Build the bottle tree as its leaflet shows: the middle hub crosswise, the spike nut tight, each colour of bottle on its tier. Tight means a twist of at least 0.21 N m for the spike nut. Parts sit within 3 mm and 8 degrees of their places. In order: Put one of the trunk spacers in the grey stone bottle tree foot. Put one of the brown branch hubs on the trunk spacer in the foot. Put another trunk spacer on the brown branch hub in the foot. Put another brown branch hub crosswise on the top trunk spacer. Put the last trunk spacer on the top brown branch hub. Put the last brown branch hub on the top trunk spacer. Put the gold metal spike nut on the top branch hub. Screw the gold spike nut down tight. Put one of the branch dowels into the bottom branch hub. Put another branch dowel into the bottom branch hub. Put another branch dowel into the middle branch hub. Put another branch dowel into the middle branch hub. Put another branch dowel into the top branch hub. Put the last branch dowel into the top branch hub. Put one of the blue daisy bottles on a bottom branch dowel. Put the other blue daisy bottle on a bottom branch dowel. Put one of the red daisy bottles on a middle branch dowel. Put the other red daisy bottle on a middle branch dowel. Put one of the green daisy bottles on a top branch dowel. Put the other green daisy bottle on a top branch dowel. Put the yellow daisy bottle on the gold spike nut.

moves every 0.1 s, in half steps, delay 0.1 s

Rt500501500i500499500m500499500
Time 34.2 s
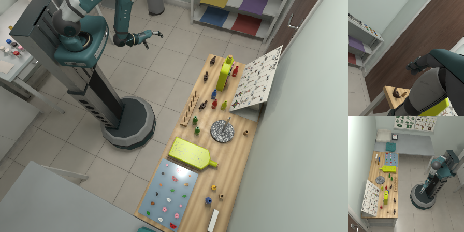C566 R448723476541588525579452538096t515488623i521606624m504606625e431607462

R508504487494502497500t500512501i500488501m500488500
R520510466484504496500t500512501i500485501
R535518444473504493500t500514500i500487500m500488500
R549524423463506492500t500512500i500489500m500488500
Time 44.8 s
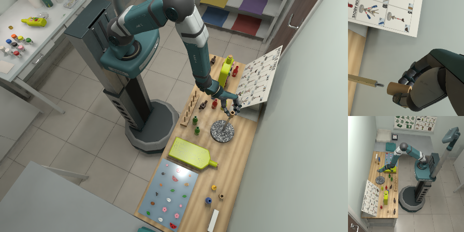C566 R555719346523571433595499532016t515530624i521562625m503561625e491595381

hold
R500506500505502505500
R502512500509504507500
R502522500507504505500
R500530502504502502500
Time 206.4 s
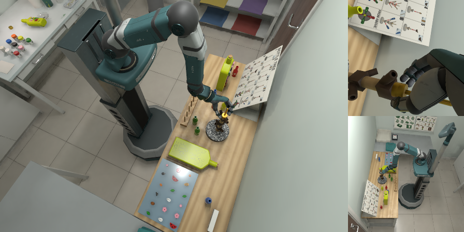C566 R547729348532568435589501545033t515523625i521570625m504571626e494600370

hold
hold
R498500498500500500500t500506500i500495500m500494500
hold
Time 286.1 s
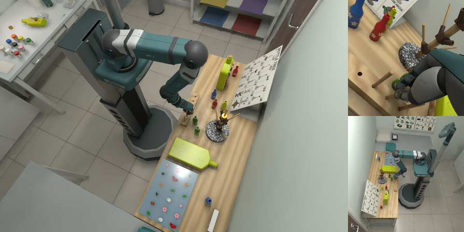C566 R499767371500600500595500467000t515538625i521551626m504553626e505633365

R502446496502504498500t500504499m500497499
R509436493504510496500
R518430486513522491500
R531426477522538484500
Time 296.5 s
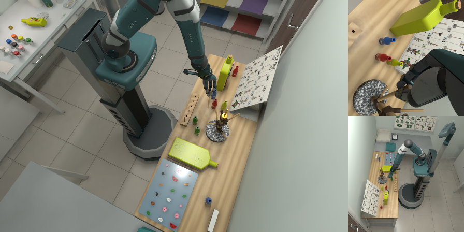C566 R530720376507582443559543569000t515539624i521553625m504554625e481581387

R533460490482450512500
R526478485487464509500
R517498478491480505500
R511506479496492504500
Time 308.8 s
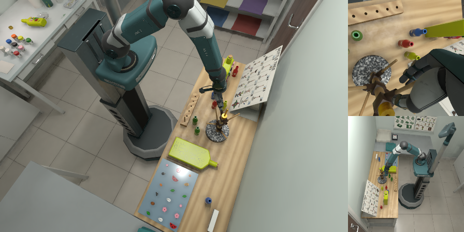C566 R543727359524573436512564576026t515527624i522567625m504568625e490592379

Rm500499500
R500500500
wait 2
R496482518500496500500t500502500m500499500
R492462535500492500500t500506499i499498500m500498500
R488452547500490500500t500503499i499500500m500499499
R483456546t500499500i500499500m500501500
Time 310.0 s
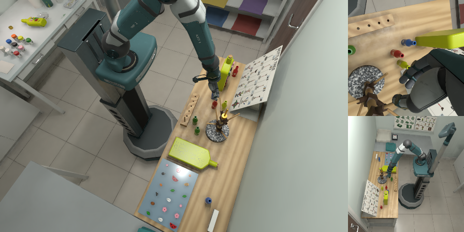C566 R535721370523574437518560578024t515528624i521566625m504566625e484584385

R438558497518562486500
R446552494518560486500
R453544492520560484500
R457540491520560484500
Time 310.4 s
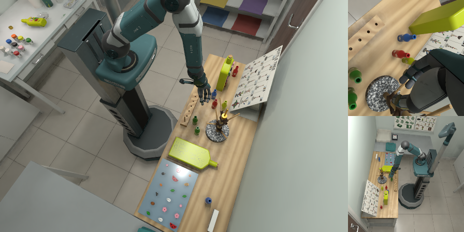C566 R521733369503581441557547567024t515528624i521566625m504566625e489589382

R459538487520560484500
R461538485520560482500
R463536486520560482500
R461534485522558482500
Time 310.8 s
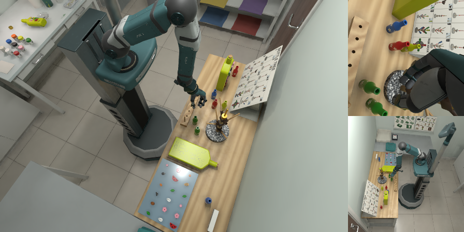C566 R512742368490589456587529540024t515528624i521566625m504566625e494597376

R462534483522558482500
R462534483522558480500
R462534483522558480500
R462532483522556480500
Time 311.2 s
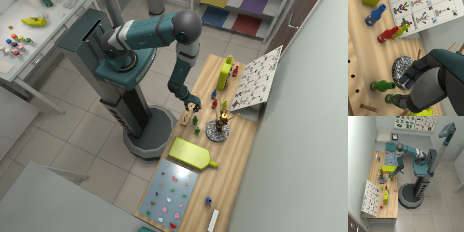C566 R504750365488597477599513501024t515528624i521566625m504566625e497608368

R463530486520550480500
R467526488516544484500
R477520489514532487500
R485514492507522491500
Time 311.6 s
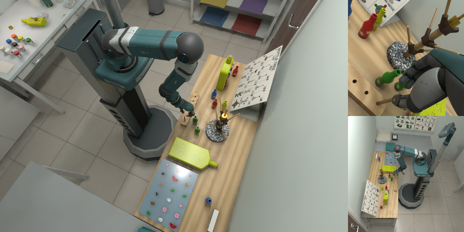C566 R497756363496600496594502465024t515528624i521566625m504566625e499620359

hold
R496502500
R498500500500500500500
hold
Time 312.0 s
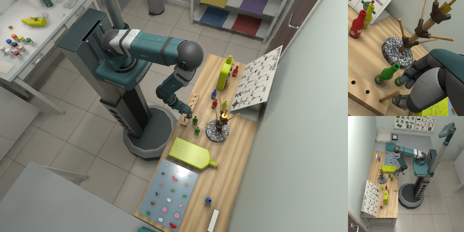C566 R495758363501600500590499456024t515528624i521566625m504566625e499625356

R500504500
R500522498
R500540498
R500542498
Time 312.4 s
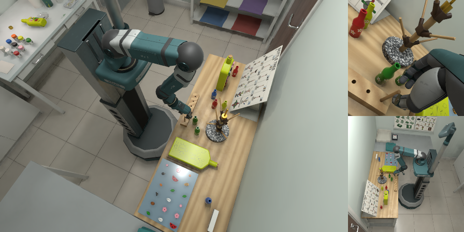C566 R495760363500600500590499456024t515528624i521566625m504566625e499627356

R498532498
R498518500
hold
hold
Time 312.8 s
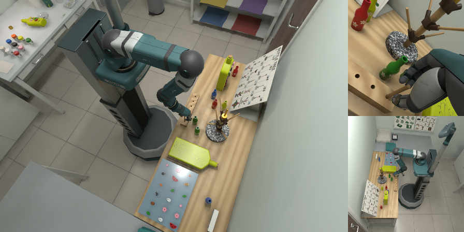C566 R495767362500600500590499456024t515528624i521566625m504566625e500634355

hold
Rt500505500i500496500m500495500
hold
Ri500496500m500495500
Rt500504500i500496500m500495500
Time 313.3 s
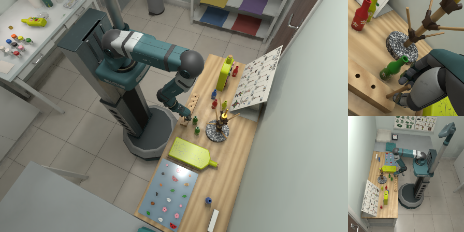C566 R495767362500600499590499456016t515532624i521563625m504562625e501634355

Rt500504500i500496500m500495500
Rt500504500i500496500m500495500
Rt500504500i500496500m500495500
Rt499504500i500496500m500495500
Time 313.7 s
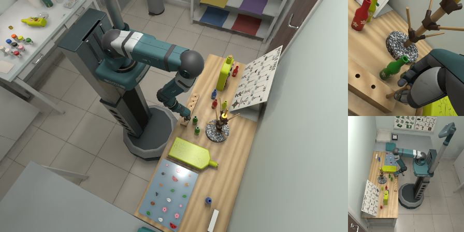C566 R495767362500600500590499456006t516536624i521558625m504556625e501634355

Rt499504500i500496500m500495500
Rt500504500i500495500
Rt500501500i500499500m500499500
Rt500503499i500499499m500499499
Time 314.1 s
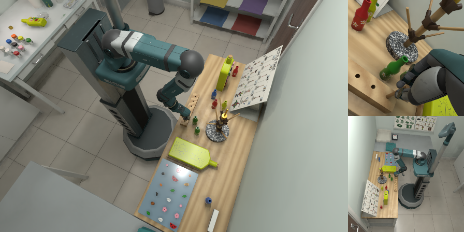C566 R495767362500600499590499456000t515539625i521554626m504552626e501634355

R500488500
R500464500t500505498i499497499m500497499
R505446495504504500500t500505499
R514438487508510503500
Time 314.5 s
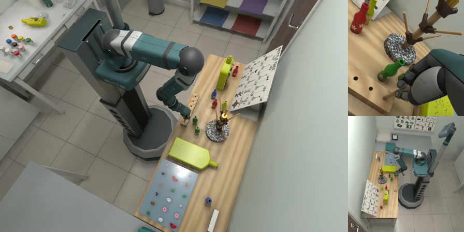C566 R495762362500600500590500456000t515540624i521555625m504552626e500631355

R529430473515520508500
R550422455525534511500
R561416445531542514500
R566410439532546516500
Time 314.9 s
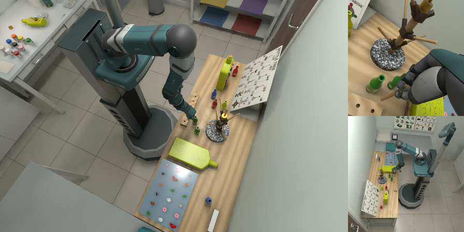C566 R503746356496599514579512440000t515540625i521555626m504551626e492608356

R568408435532548518500
R568410435530548520500
R568410435528548519500
R568412435526548521500
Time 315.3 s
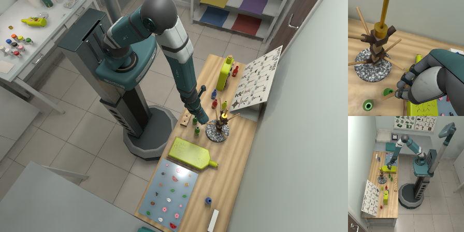C566 R517727344493592539551536422000t515540625i521555626m504551626e478587360

R570418436525546523500
R574424434523544525500
R580440435523540529500
R586464434523532531500
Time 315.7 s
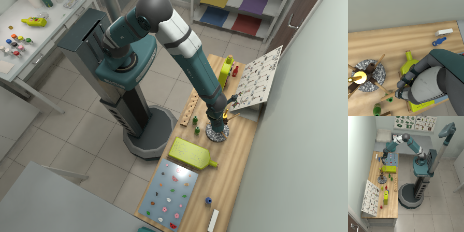C566 R533709331495582556516556419000t515540625i521555626m504551626e476585359

R586490438519522530500
R577514447517510526500
R565532461514502522500
R542536483511498513500
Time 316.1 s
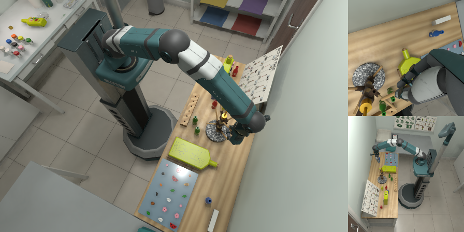C566 R550708319487572568491568427000t515540625i521555626m504551626e488606350

R520532500505498507500
R507518505502498502500
hold
hold
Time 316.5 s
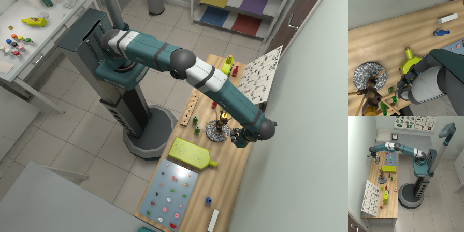C566 R554713318482568571488570429000t515540625i521555626m504551626e494624347

hold
R500502504498502500500
R501502508498504500500
R501502510498504500500
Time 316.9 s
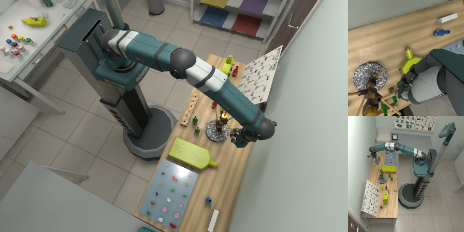C566 R554713319483569570488570429000t515540625i521555626m504551626e494623347

R501504510498504500500
hold
hold
hold
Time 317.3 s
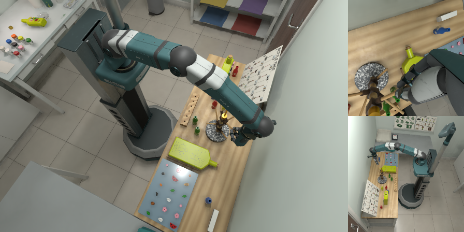C566 R554714320485570570486569429000t515540625i521555626m504551626e494622348

R500502502498502498500
R500506504
R498506504
R496508502
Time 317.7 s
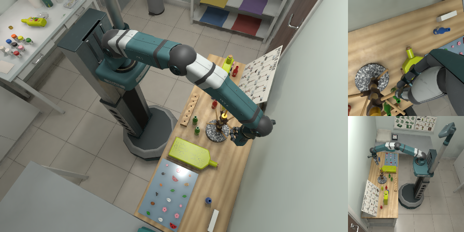C566 R554714321486570570486568428000t515540625i521555626m504551626e494621348

R496506502
R496506504
R497508508
R499510512
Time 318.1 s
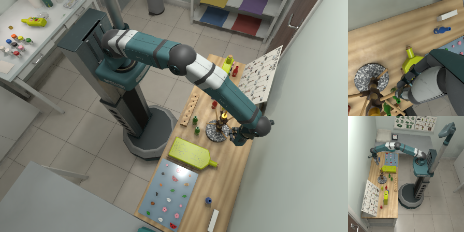C566 R553716321486570570486568428000t515540625i521554625m504551625e493620348

R498512514500502502500
R498514516
R496518518
R496518518
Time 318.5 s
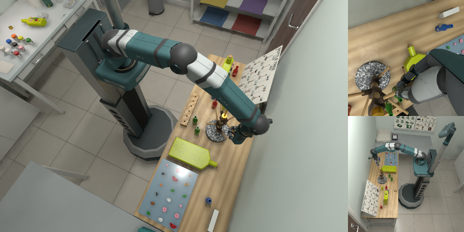C566 R553718324486570570485568428000t516541624i521554625m504549625e494620349

R499512512
R499506506
hold
hold
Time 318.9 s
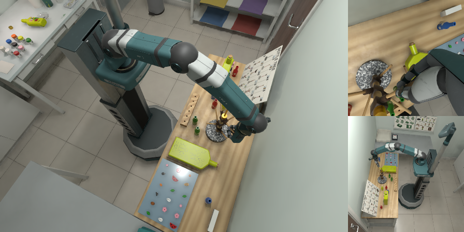C566 R553720326486570570485568428000t516542624i521554625m504549625e494620350

R500494496500502500500i500497499
R501490490
R503488488500502500500
R501490490
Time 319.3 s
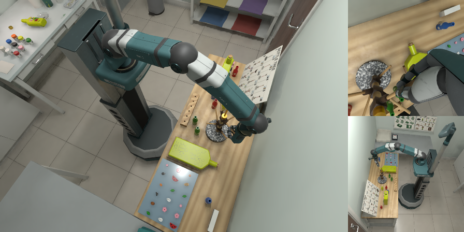C566 R553719325486570570484568428000t516542624i521554625m504549625e494620350

R501494494
hold
hold
R500500502498500498500
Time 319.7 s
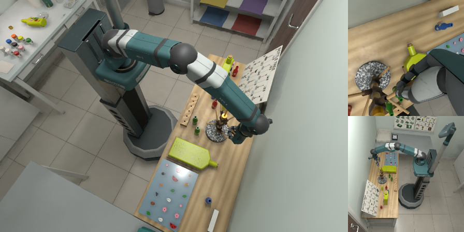C566 R553718324487570570484568428000t516542624i521554625m504549625e494620349

R499500506497500494500
R497500508495500493500
R495502507497500494500
R497504506
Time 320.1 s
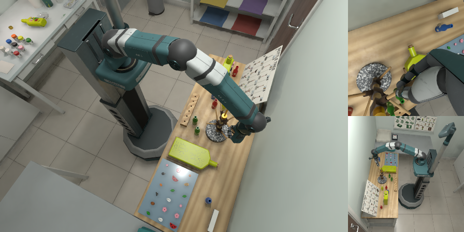C566 R553718325489573568487567427000t516542624i521554625m504549625e493616350

R498506504
R498508504
R496508502500502500500
R496506504
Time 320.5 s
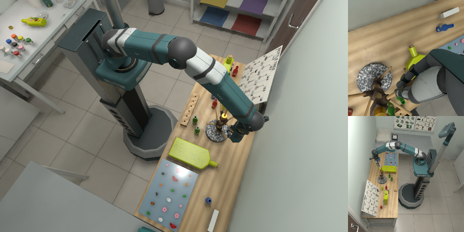C566 R552720325490573568487566426000t516542624i521554625m504549625e493615351

R498506504
R499508508
R499508510
R501504508
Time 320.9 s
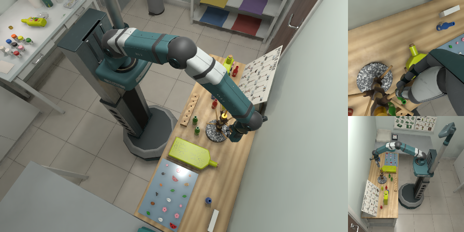C566 R552721327490573567486566426000t516542624i521554625m504549625e493615351

R500500502500500500500
R500500500
hold
hold
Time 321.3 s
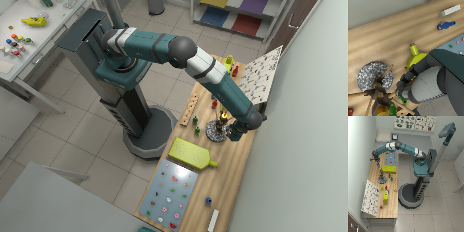C566 R552722327490573567486566426000t516542624i521554625m504549625e493615351

R501494494
R502486486500502500500
R502484484
R502486486500502500500
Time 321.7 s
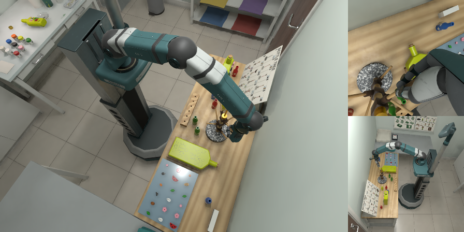C566 R552720325491573568486566426000t516542624i521554625m504549625e493615351

R503490492
hold
R500500500
hold
hold
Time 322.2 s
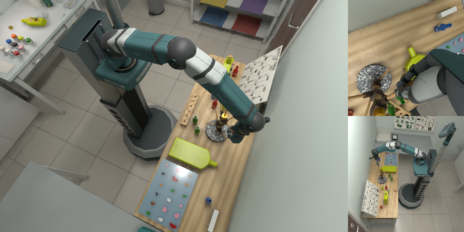C566 R553718324491573568485566426000t516542624i521554625m504549625e493615350

R502502502500498500500
R501502506500496500500
R499504506
R498506504
R498506504
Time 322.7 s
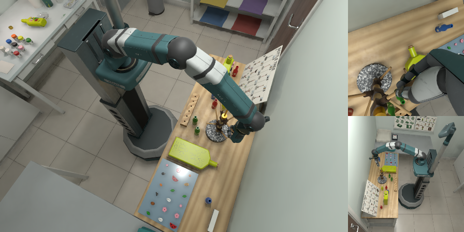C566 R553719325490573568487566426000t516542624i521554625m504549625e493615351

R498506504
R498506502
R496506502
R497506506
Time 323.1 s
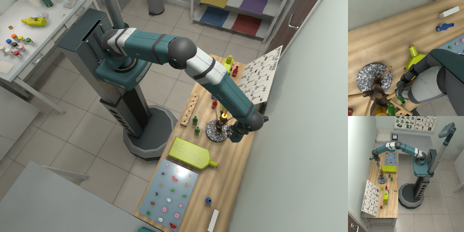C566 R552720326490573568487566426000t516542624i521554625m504549625e493615351

R499506510
R498510514
R498514514
R498516516500502502500
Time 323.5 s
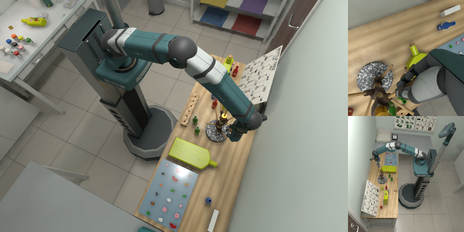C566 R552722327490573567487566426000t516542624i521554625m504549625e493615352

R496516516
R497510510
hold
hold
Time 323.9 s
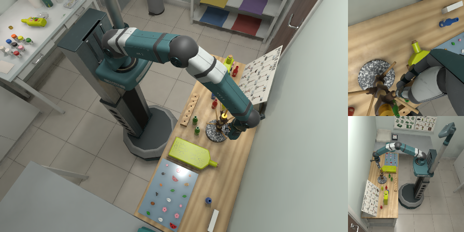C566 R551725330490573567485566426000t516542624i521553625m504549625e494615353

hold
Rt500498500i500501500m500504501
Rt500490500i500509500m500509500
Rt499486500i500511500m499520503
Rt500488500i500512500m500517501
Rt500493500
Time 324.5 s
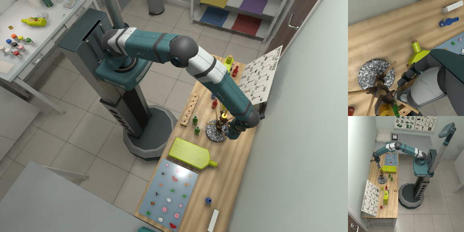C566 R551725330490573568485566426011t515534624i521561625m504559626e494615353

Rm501502499
hold
hold
hold
R504480482500502500500t500494500i500505500m500505500
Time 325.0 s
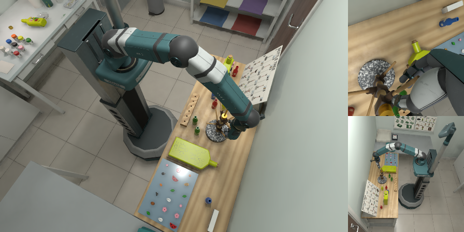C566 R551725330490573568485566426026t515527624i521568625m504568625e494615353

R508462465500504500500t500488500i500512500m500512500
R510448453500504498500t500489500m500510500
R510438453498500496500m500506500
R514412467496486485500
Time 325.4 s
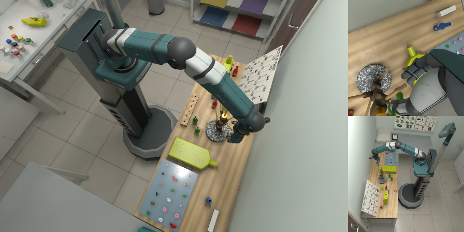C566 R553716323492573568484566427047t515516624i522579625m504578625e493615350

R516390484491468477500
R517380496487456472500
R514384504485452474500
R508412521484446478500
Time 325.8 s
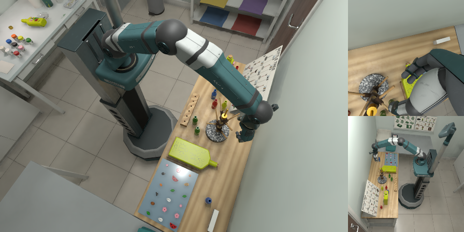C566 R556693319489580559514560421050t515515624i522580625m504579625e486601353

R499446542484440482500
R490484565484436484500
R485512581483436488500
R479536592485436492500
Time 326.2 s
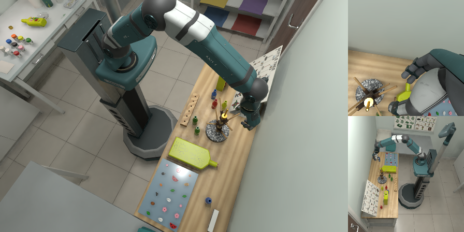C566 R555685329478588541556546431050t515515624i521580625m504579625e479586362

R476550598487436494500
R474560602486436496500
R474562604486436496500
R474564606484434496500
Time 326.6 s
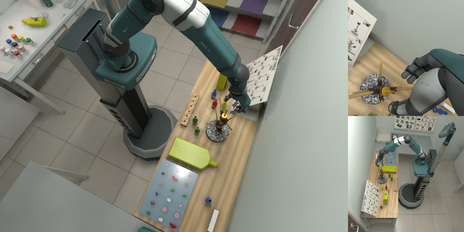C566 R549696349467593517584537461050t515515624i521580625m504579625e477580371

R472564603484434496500
R472562603484436496500
R472562601485436494500
R470562601485436494500
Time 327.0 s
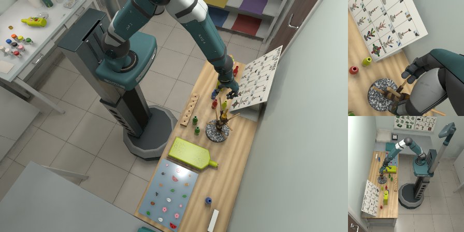C566 R543710369469594490595532502050t515515624i521580625m504579625e480580380

R470560599485436494500
R470562597485438492500
R471564595485438490500
R473570593484438486500
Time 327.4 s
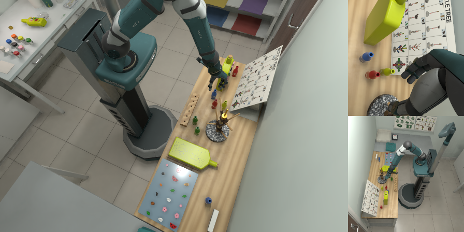C566 R537723388484593467586530542050t515515624i521580625m504579625e485584390

R475578590484440480500
R481592580485444470500
R485606573486448462500
R495616560489456454500
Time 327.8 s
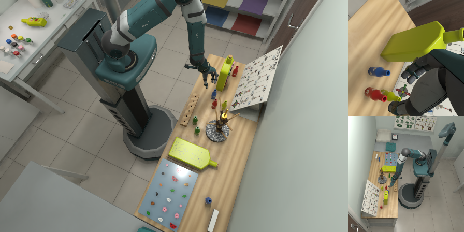C566 R534741405518588455565524573050t515515624i521580625m504579625e494596402

R503620545492466449500
R509614529496476447500
R510598517500486452500
R509574509500492464500
